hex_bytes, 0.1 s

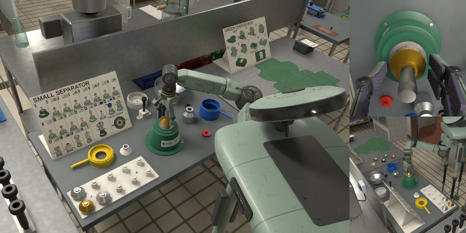R 35 976 1121, 0 100 0, -62 0 79, 66. Base. Camera 1130, 5 65 76, 100 -8 0

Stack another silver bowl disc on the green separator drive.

8147F1759800800800723800800800
